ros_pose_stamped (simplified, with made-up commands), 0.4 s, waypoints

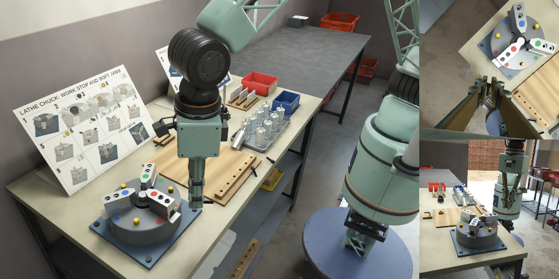R 399 735 175, 2 3 -100, 64 -77 0, 12. Base. Camera 94 1133 701, 45 -67 -58, -83 -56 1
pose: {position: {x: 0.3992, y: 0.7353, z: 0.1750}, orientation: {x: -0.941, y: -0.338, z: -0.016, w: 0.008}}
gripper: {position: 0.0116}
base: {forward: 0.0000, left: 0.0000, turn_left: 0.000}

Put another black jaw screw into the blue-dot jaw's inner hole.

pose: {position: {x: 0.4435, y: 0.7578, z: 0.1999}, orientation: {x: -0.990, y: -0.097, z: -0.103, w: 0.007}}
gripper: {position: 0.0001}
